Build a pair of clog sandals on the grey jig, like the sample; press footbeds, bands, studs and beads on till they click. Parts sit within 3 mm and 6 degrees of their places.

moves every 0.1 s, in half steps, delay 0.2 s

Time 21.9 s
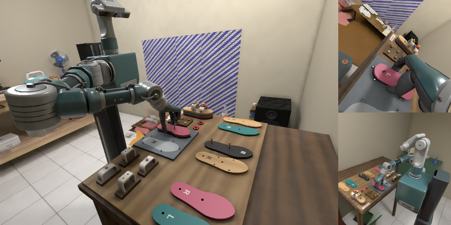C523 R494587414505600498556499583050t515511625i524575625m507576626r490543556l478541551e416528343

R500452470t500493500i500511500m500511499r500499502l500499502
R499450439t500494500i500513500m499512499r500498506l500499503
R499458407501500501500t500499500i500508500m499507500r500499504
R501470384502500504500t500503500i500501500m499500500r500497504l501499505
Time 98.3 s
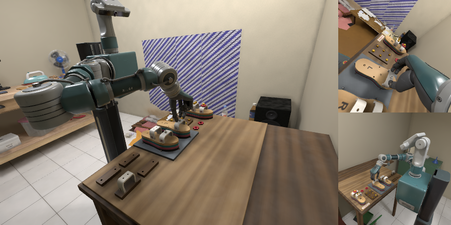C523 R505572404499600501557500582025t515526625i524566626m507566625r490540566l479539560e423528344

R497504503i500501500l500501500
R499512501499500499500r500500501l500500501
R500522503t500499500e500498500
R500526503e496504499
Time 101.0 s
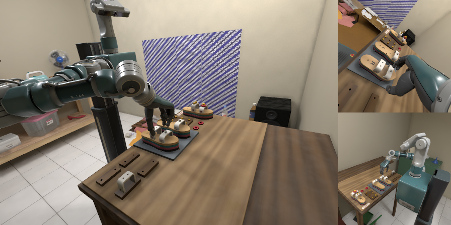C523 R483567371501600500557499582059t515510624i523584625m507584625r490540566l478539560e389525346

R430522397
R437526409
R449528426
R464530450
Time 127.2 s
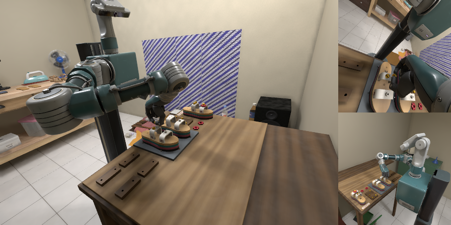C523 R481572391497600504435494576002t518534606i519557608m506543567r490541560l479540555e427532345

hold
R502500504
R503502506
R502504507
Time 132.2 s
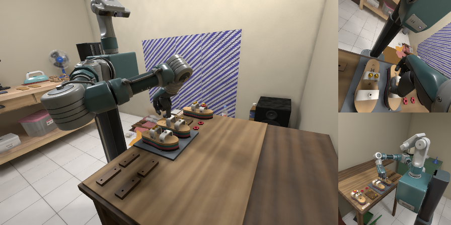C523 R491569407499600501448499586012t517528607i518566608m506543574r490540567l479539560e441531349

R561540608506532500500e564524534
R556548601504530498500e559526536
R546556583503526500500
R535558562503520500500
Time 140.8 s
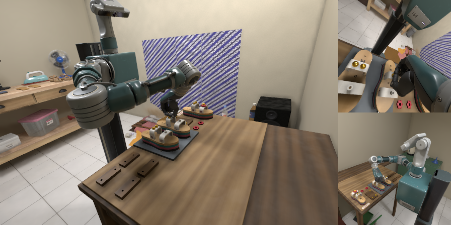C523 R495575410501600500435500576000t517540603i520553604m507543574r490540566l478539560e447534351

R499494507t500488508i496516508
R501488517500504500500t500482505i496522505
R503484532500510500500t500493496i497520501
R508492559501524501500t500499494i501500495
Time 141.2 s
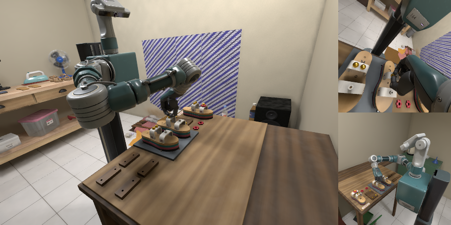C523 R495573410500600500435500576002t517534612i518558611m507543574r490540566l478539560e447533351

R516512586504536501500t500503494i502492494e523508513
R521534607504544501500t500502497i502491496e528518517
R523548617504548501500e533526523
R521558607506544500500e528536523
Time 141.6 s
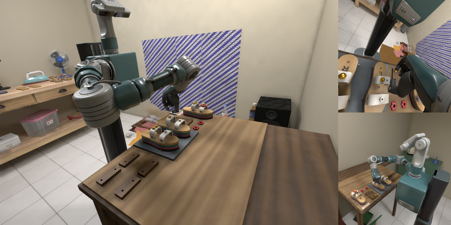C523 R497572421499600501448499585014t517527608i517570610m507543574r490540566l478539560e450534353

R517558587506536500500e521536519
R509550558504524498500
R504540534503514500500
R502524515
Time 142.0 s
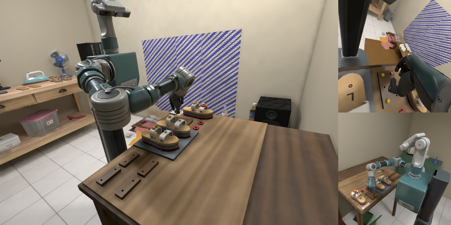C523 R501583442499600504475496597011t517529606i518566608m507543574r490540566l478539560e457539358

hold
hold
hold
R496506507
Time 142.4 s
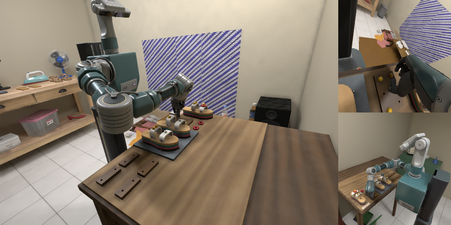C523 R502588446499600505481495598011t517528606i518566608m507543574r490540566l478539560e458543359

R493514513
R495520512
R497522506
R499522501
R499518501i500497500
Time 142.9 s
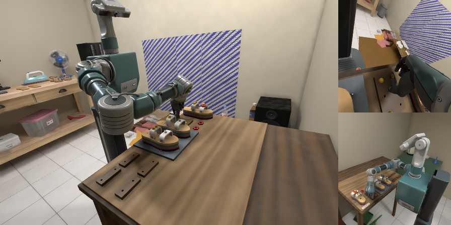C523 R501591448499600505481495598011t517528606i518566608m507543574r490540566l478539560e458544360

R499512501t500503500i500495500
R500510503i500495500
Rt500504501i501495500
Ri501495500
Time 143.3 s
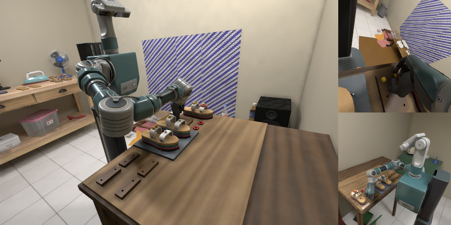C523 R501594447499600505481495598009t517529606i518562608m507543574r490540566l478539560e457546360

Rt500504501i501495500
Ri500495500
Rt500504500i499500500
Rt500501500i500499500
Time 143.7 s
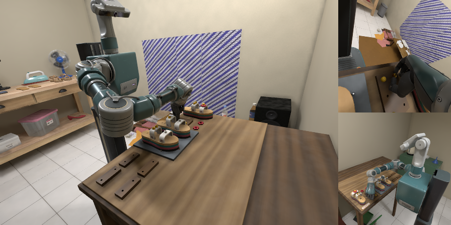C523 R502594447499600505481495598004t518531606i519558608m507543574r490540566l478539560e458546360

Rt500502499i500498499m500500499r500500499l500500499
R497508503500502500500m500500497r500500497l501500497
R497502503i500497499
R497496503m500500497r500500497l501500497
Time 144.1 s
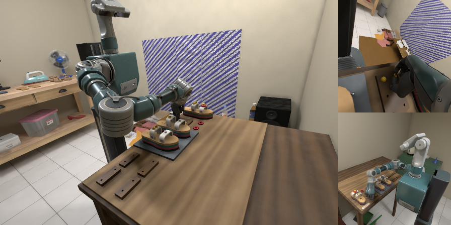C523 R502594447499600505481495598002t517533605i518558607m507543574r490540566l478539559e458546360

R497488503m500500497r500500497
R499480501
R499472499500498500500m500500497r500501498l500501499
R497464492500494500500e501478496
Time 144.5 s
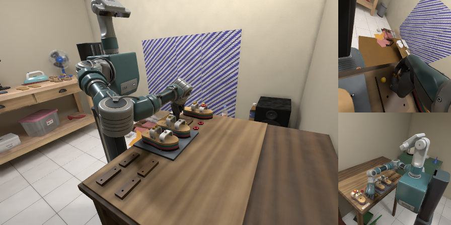C523 R501593448499600505482495598002t517533606i518557608m507543570r490540562l479539556e457546360

R495452470500486500500e492470488
R491440442500474500500
R487434411500462500500
R483436394499452501500
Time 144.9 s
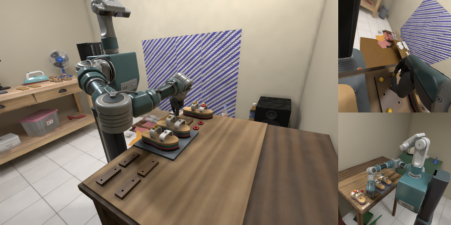C523 R501586445499600505477495597002t517533606i518557608m507543567r490541560l479540555e457541358

R483448392499452501500
R485464402499456501500e483472487
R487486428499466501500e488484492
R493504455497478500500
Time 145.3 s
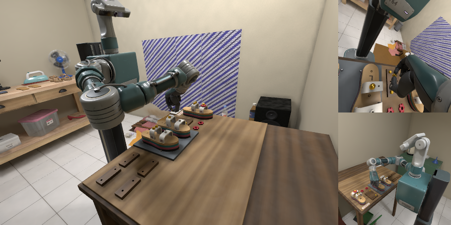C523 R498573424498600505449495586002t517533606i518557608m507543567r490541560l479540555e451536354

R496510480497490500500
hold
hold
hold
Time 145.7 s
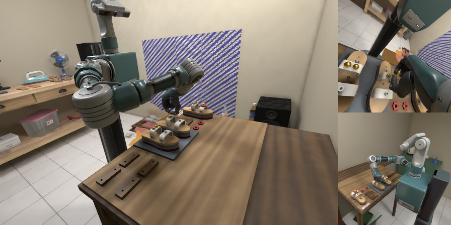C523 R496572413497600504435495576002t517533606i518557608m507543567r490541560l479540555e449534353

R502504504
R503508506
R502508507
R500504506
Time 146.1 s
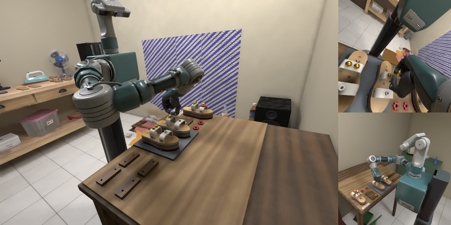C523 R497573413497600504435495576002t517533606i518557608m507543567r490541560l479540555e449534353

R500502506
R499502504
R499504504
hold
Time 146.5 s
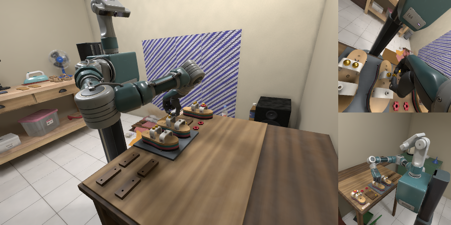C523 R497574414497600504435495576002t517533606i518557608m507543567r490541560l479540555e450535353

R500502503
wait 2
R497500503
Rt500503499i501495498
R499502501t501510495i502489494
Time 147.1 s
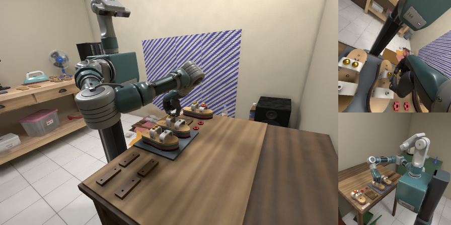C523 R497575414497600504435495576002t517533606i518557608m507543567r490541560l479540555e450535353

hold
R500502503t501503498i501496498
R500502503t500499500i500501500
Rt500498500i500502500
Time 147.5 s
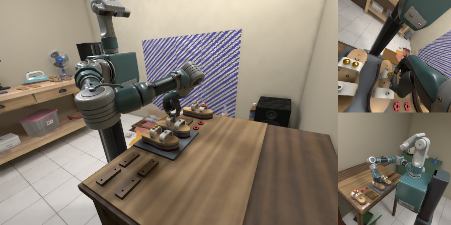C523 R497575414497600504435495576001t517534606i518557608m507543567r490541560l479540555e450535353

Rt500497501i500502500
R497488503t500496501i500502499
R497478503t500503500i500497500m499500507r500499506l500499505
R500480503499500499500t500505500
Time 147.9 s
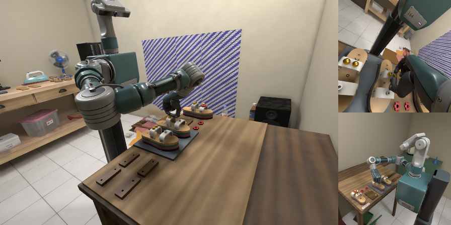C523 R497575414497600504435495576005t518531606i518559608m507543567r490541560l479540555e450535353

R500490503497498497500
R500498503496498496500t500504500m500501502
hold
R500502503496502499500t500498499i500499499
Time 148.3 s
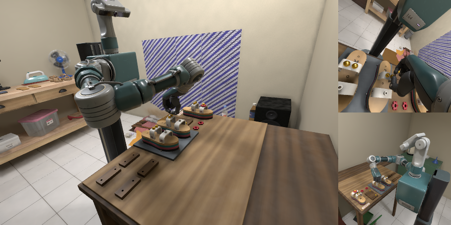C523 R497572414499600502435497576000t518536607i518557608m506543574r490540566l479539560e450534353

R500506503496502499500t501506495i502491495m500500498r500501498l500500499
R500514503497500497500t499500500i500499500m501500500r500501500l501500500
R499522501t500503499i500497499m500500499r500500499
R499526501t500499502i499504502m500500501r500500501
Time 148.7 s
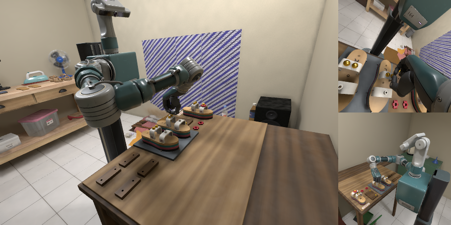C523 R497574414500600500435500576000t518539604i520552606m506543573r490541565l479539559e450534353

R499534501i499505503
R499536501t500498504
R499536501i498506506
R499536501i498506508
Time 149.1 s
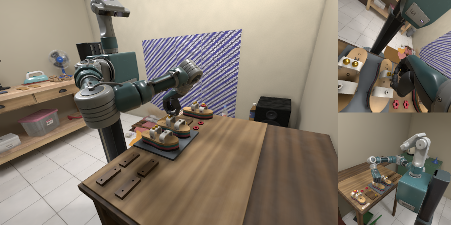C523 R497575414501600500435501576000t518539602i520553603m506543574r491540566l479539560e450535353

Rt499497507
Ri498507509
Rt499496508i497508510
R497534503t499495509i497509511e496506499
R497522503t499495509
R499508501t499494509i497510511
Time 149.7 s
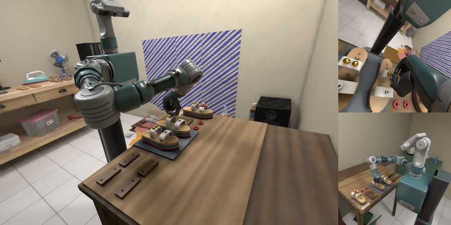C523 R497575414501600500435500576000t518540602i519554603m506543574r491540566l479539560e450535353

R499500501t499493509i497511510
R500494503t500489508i497515508
R507490507500494500500t500483505i496522505
R517488511500484500500t500488497i496528502
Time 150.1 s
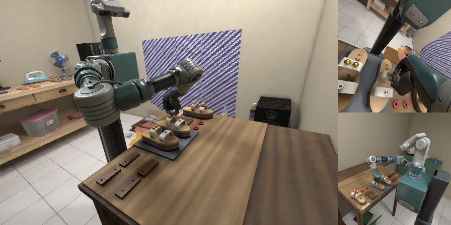C523 R497573413500600500435500576000t517536611i519555609m506543574r491540566l479539560e450533353

R536498511501468501500t500491494i499512495
R556514513501456501500i501499495e574488547
R573536516500444503500i502493496e589472563
R580548517500436503500t500499499i501495498e595456577
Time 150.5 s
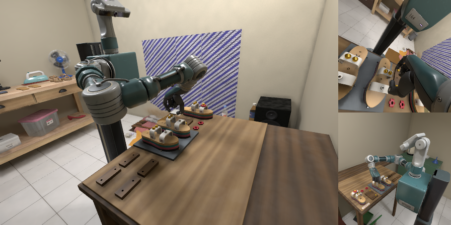C523 R501572414500600501427500568024t517523609i515580612m506543574r491540566l479539560e456533356

R576558516500438503500e587468583
R564558513499448501500e571478579
R543552510500464500500e546496559
R523542505500480500500e528512537
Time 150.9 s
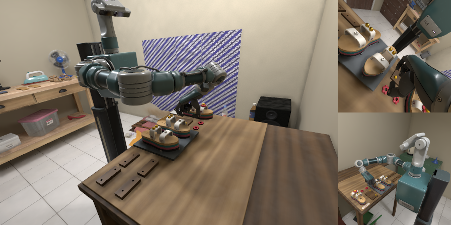C523 R519583417497600501404497528023t517520607i517573608m506543574r491540566l479539560e478526375

R507524501
R501510501499498499500
hold
hold
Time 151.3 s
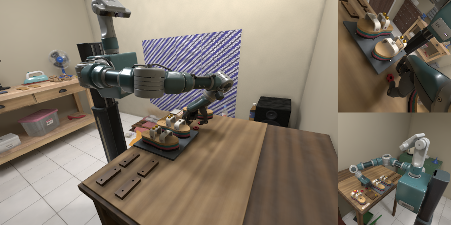C523 R523590417496600501401496515023t517520607i517573608m506543574r491540566l479539560e482527380

hold
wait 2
R497500503
hold
hold
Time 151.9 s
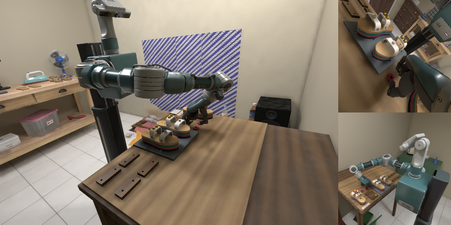C523 R523590418497600500401497515023t517520607i517573608m506543574r491540566l479539560e482527380

hold
R500506503500506500500
R500510503500514500500
R501514501500518500500
R501514501500516500500
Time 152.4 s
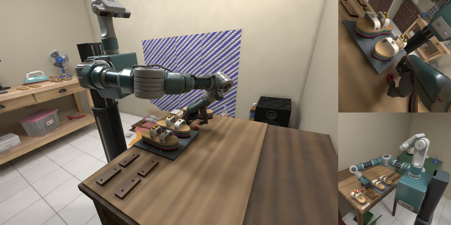C523 R523591418497600500402497520023t517520607i517573608m506543574r491540566l479539560e481528379

R500516503500510500500
R500518503
R500520503
R499516504t499501500i500497500
